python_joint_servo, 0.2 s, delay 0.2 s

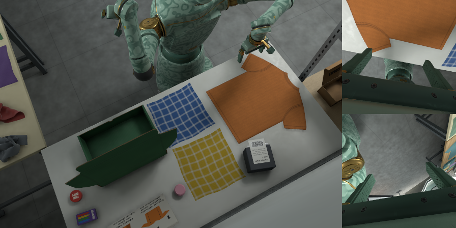R joints 125 27 0 106 -30 149 -40, 156 -390 1213, -61 -13 -78, -27 -90 36, 110. L joints 145 29 -97 96 163 -120 108, 511 118 1016, 0 0 -100, 0 -100 0, 110. Torso joints 136. Base. Camera 1055 -525 2210, -35 13 -93, 45 89 -5
right.servo_j([2.181, 0.478, 0.003, 1.843, -0.519, 2.606, -0.702])
right.gripper.move(0.110)
left.servo_j([2.530, 0.511, -1.696, 1.676, 2.838, -2.095, 1.881])
left.gripper.move(0.110)
torso.move(0.136)
base.move(0.000, 0.000, 0.000)

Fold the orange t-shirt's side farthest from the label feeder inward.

right.servo_j([2.220, 0.692, -0.456, 1.870, -0.750, 2.689, -1.168])
left.servo_j([2.527, 0.511, -1.696, 1.676, 2.835, -2.093, 1.880])
torso.move(0.137)
